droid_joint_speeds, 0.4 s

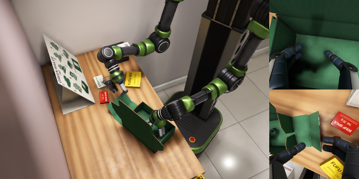R joints 19 7 100 56 -105 90, 520 -244 96, 16 21 -97, -7 -97 -22, 40, tips 0 -30 130, 12 28 131, -12 28 131. L joints -17 5 90 32 -65 90, 576 37 22, 44 4 -90, -2 -100 -6, 60, tips 0 39 146, 12 -38 147, -12 -38 146. Torso joints 658. Base. Camera 1060 364 1158, -46 -41 -79, -66 75 -1

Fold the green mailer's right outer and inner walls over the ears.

[0.18, 0.11, -0.33, 0.32, -0.03, -0.16, 0.86, 0.000, 0.019, -0.005, 0.000, -0.015, -0.002, 0.000, -0.013, -0.002, 0.00, 0.00, 0.00, 0.00, 0.00, 0.00, 0.51, 0.000, 0.003, -0.001, 0.000, 0.000, 0.000, 0.000, 0.003, -0.001, 0.000, 0.000, 0.000, 0.000]
